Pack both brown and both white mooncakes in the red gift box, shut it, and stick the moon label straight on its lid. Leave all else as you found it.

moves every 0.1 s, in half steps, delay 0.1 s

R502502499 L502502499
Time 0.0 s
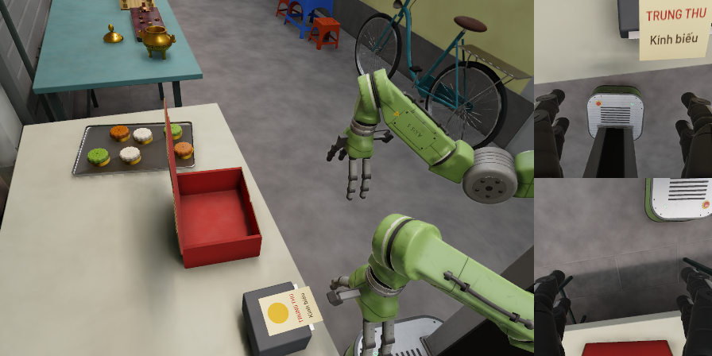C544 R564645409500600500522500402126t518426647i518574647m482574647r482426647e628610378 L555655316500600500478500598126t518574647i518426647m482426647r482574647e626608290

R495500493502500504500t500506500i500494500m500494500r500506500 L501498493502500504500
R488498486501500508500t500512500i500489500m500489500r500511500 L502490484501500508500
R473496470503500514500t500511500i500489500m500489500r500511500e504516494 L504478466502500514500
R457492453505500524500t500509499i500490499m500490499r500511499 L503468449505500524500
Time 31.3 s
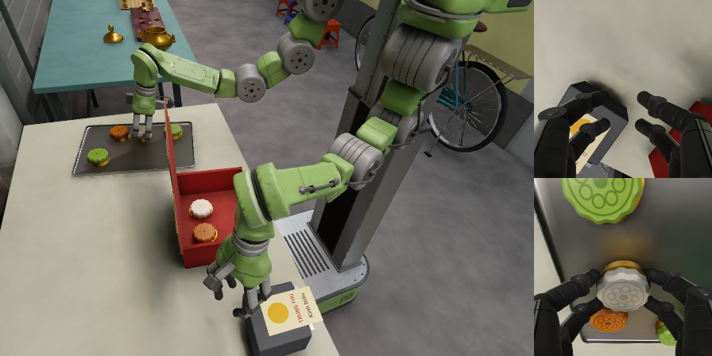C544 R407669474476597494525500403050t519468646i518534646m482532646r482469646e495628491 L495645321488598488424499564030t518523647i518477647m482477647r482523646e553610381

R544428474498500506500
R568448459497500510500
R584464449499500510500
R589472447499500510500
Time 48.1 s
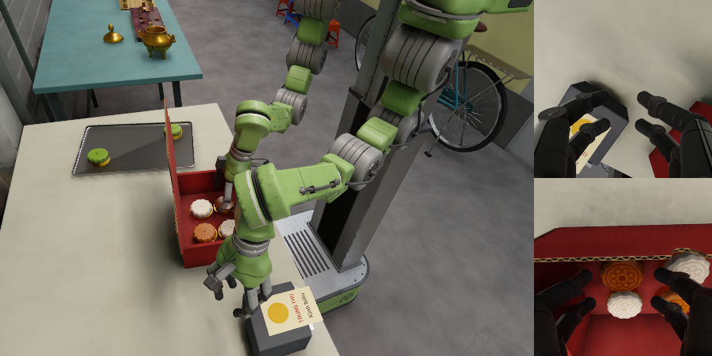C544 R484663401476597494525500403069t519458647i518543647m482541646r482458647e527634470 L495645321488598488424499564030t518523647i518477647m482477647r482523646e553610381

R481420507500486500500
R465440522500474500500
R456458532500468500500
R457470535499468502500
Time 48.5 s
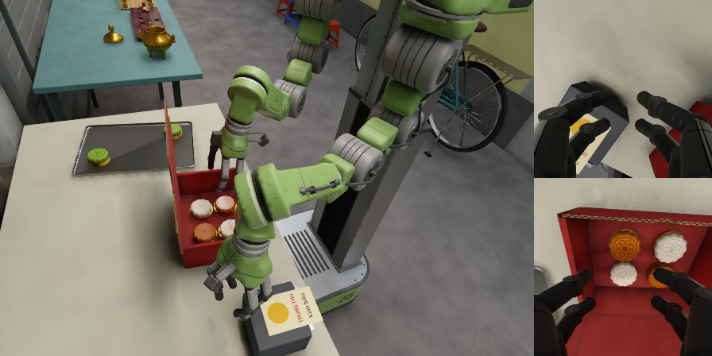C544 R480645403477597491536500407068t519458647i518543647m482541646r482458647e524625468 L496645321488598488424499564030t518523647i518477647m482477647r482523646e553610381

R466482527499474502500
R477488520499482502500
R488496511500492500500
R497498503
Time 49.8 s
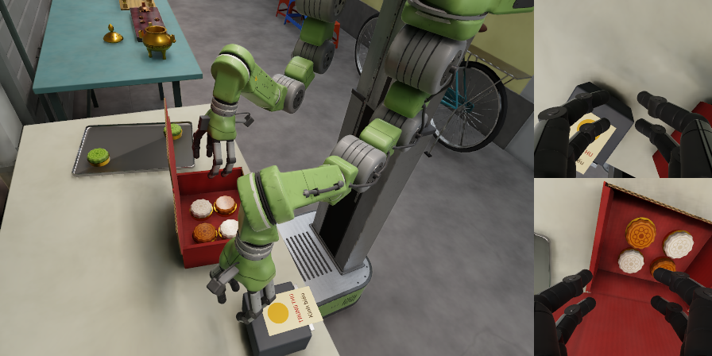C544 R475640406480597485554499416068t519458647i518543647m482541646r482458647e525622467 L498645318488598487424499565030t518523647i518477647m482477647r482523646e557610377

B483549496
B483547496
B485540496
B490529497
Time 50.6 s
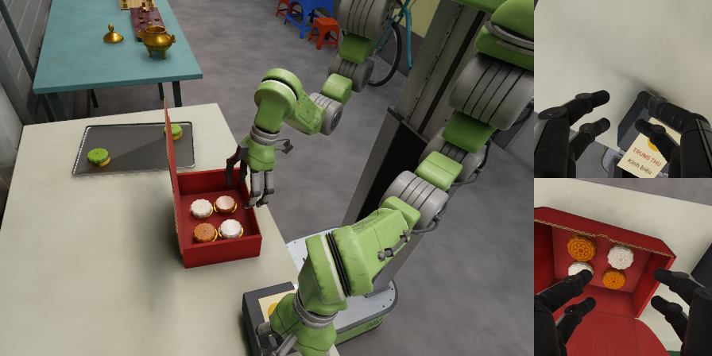C544 R496640384478597487552500415068t519458647i518543647m482541646r482458647e546622445 L518645295487598488425498566030t518523647i518477647m482477647r482523646e576610355

hold
hold
hold
hold
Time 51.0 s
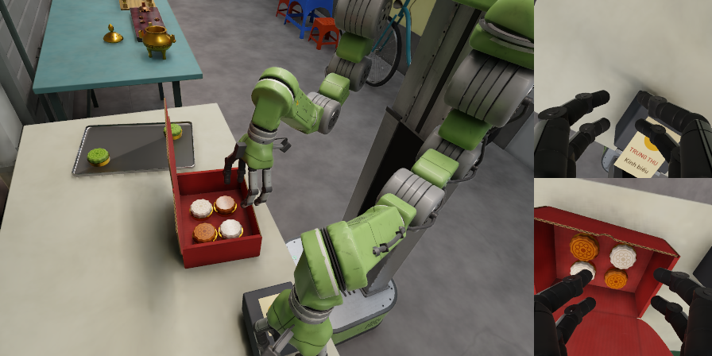C544 R495640384479597486552499415068t519458647i518543647m482541646r482458647e546622446 L517645296488598488425499566030t518523647i518477647m482477647r482523646e576610355

hold
R492496514499494502500t500503500i500497500m500497500r500503500 L490492512502494501500
R484488525500486506500t500508500i500492500m500492500r500508500e503488518 L479480523506488502500e494496498
R474480538501476511500t500512500i500488500m500488500r500512500 L461464540512480503500
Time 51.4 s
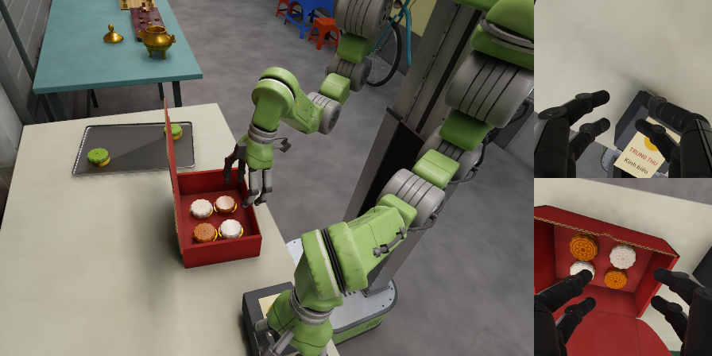C544 R495639385478597486553499415068t519459647i518542647m482541646r482458647e546622446 L516644297488599488424498565030t518523647i518477647m482477647r482523646e576609355

R466474550502470513500t500512500i500488500m500488500r500512500 L446452555518472503500
R461472555502468513500t500512500i500488500m500488500r500512500 L437448563520468504500
R459470554502466513500t500503499i500496499m500497499r500503499 L436444562520468504500
R461470555502466513500t500506498i500491498m500491498r500509498 L436444562520468504500
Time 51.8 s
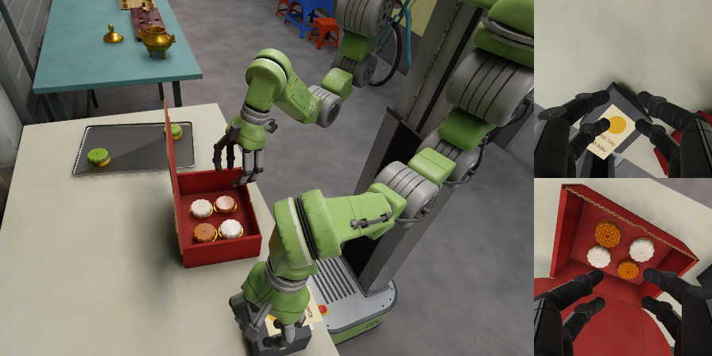C544 R487634394474595482570506428040t519473647i518529647m482528647r482471647e546620452 L505635307487599497413490548030t518523647i518477647m482477647r482523646e569604354

R461472555502468513500t500502500i500496500m500497500r500503500 L437444563519466506500
R461472553502468513500t500503500i500496500m500497500r500504500 L437446563519466506500
R461470553502466515500t500499501i500500501m500501501r500499501 L438446561521466506500
R461472555502466515500t500501500i500497500m500498500r500502500 L437446563521468506500
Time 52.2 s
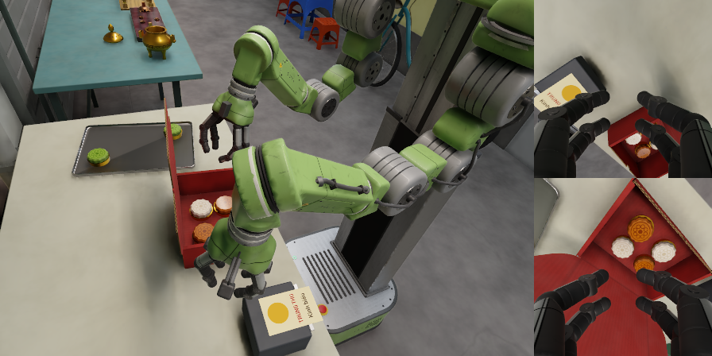C544 R478627406470592476584514448030t519477646i518523646m482523646r482477646e544618458 L491623321483598507404482523030t518523647i518477647m482477647r482523646e560596354

R459470554504468514500t500505499i500492498m500492498r500508498 L437446563520468504500
R459470554504468514500t500500501i500501500m500500501r500500501 L441458559520468497500
R461472553502466513500t500499501i500503501m500502501r500498501 L444476554520470489500
R459472553502466513500 L446492547520476481500
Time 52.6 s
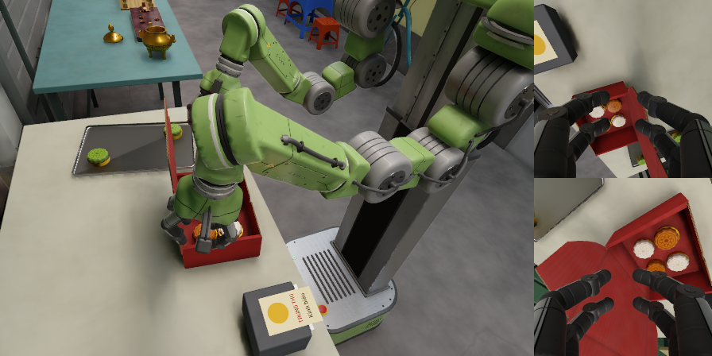C544 R470621416468590470592523468023t519480646i518519645m482519645r482481645e541616462 L479612333479596516402479499030t518523647i518477647m482477647r482523646e550589355

R457472548503466509500t500499500 L453504540519480479500
R455478532504468499500 L466508531514484481500
R454482513507470490500 L477508522511488484500
R455486497508472481500 L488504511
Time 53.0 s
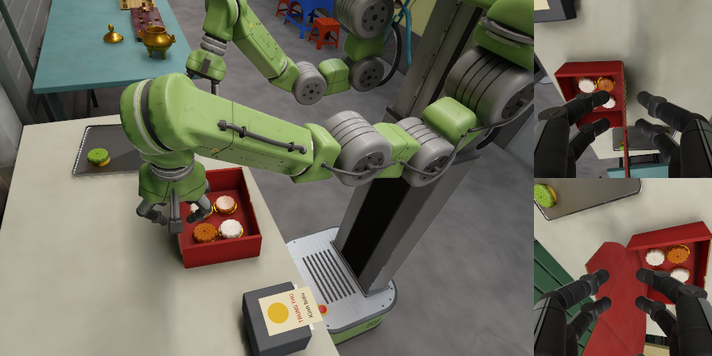C544 R460614427472589463596529496030t519477647i518523647m482522647r482477647e534609465 L467611344491596528402497478030t518523647i518477647m482477647r482523646e539580355

R458490486509476478500 L499502504
R461496478509480476500
R465498477510482474500
R472498481508484479500
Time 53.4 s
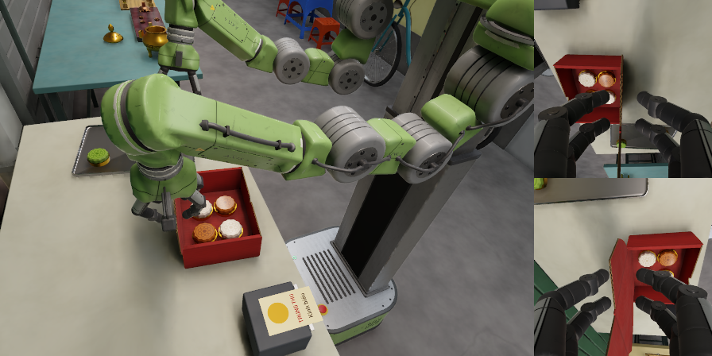C544 R451612425491593465598515514030t519477647i518523647m482522647r482477647e519592462 L465612345493595530403501476030t518523647i518477647m482477647r482523646e537578355

R481498486506490487500
R493500494504496493500
R501500498501498498500
hold
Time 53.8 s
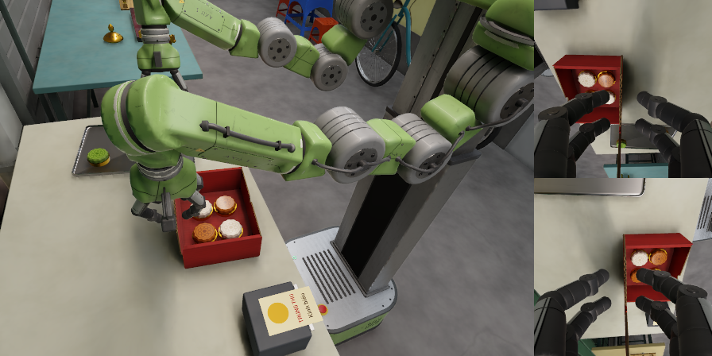C544 R446612422509595471597499525030t519477647i518523647m482522647r482477647e510581459 L465612345493595530403500476030t518523647i518477647m482477647r482523646e537579355

hold
R505510497t500503500i500497500m500497500r500503500 L503508503t500497500i500503500m500503500r500497500
R508520494t500505500i500494500m500495500r500505500 L503518505t500495500i500505500m500505500r500495500
R509532490t500505500m500495500r500505500e506520495 L503532509t500495500e503516505
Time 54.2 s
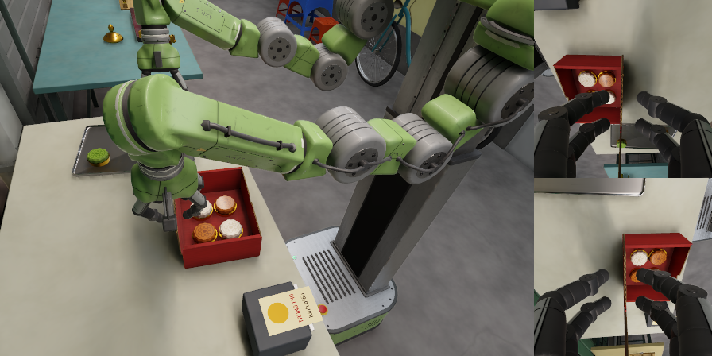C544 R446612421509595470597499525029t519478647i518523647m482522647r482478647e510581459 L465612346493595530403500476029t518523647i518477646m482477646r482523646e537579355

R508540488t500505500i500494500m500495500r500505500e507522496 L503540511t500495500i500505500m500505500r500495500e506516508
R507536490t500505500i500494500m500495500r500505500 L503534511t500495500i500505500m500505500r500495500e507512506
R506524493t500505500i500494500m500495500r500505500e501510498 L502522507t500495500i500505500m500505500r500495500e501510504
Rt500505500i500494500m500495500r500505500e499508498 L501510504t500495500i500505500m500505500r500495500e500502500
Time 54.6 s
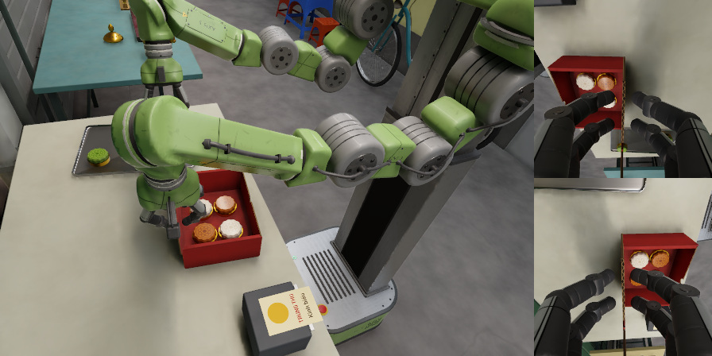C544 R447619419509595470597499525017t519484647i518516647m482517647r482483647e512586458 L465619347493595530403501476018t518517647i518483647m482483647r482517647e538583356

R502504501t500505500i500494500m500495500r500505500e496504499 Lt500495500i500505500m500505500r500495500e498500499
R502502501t500505500i500494500m500495500r500505500 L504502501t500495500i500505500m500505500r500495500
Rt500505500i500494500m500495500r500506500 Lt500495500i500505500m500505500r500495500
Rt500505500m500495500r500506500 Lt500495500i500505500m500505500r500495500
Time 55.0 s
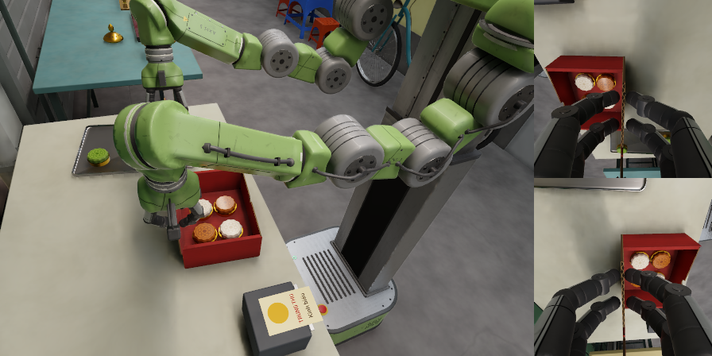C544 R447621419509595470597499525002t519491647i518509647m482510647r482489647e512588458 L465620348493595530403500476005t518510647i518489647m482489647r482511647e538584357

R502500501500502500500t500502499i500496498m500498499r500502499 L502500501501498498500t500501500i500505500m500505500r500495500
R504500501500508500500t500509495i500484492m500487493r500513493 L504502501501492498500t500496498i500507497m500506497r500494497
R506502502500516500500t500517490i500473484m500476486r500524486 L506502502500484500500t500487493i500518490m500518490r500483490e512504503
R508500500500518500500t500523487i500468479m500469481r500530481 L510502503500482500500t500478488i500527483m500528483r500473483
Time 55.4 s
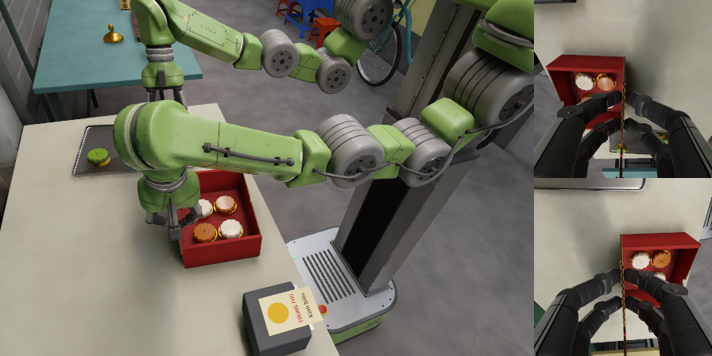C544 R448621419508595470597499523000t519492647i518507647m482508647r482493647e512588458 L465621348493595530404501473000t518509647i518493647m482492647r482508647e539584357

R510498501500520500500t500522487m500470481 L510500503500480500500t500477487i500528482m500530481r500471482
R512498502500526500500r500528482e520506504 L512498503500474500500
R512500502500532500500e520512502 L513500504500468500500e508510502
R515500500500536500500r500527483 L513500506500464500500
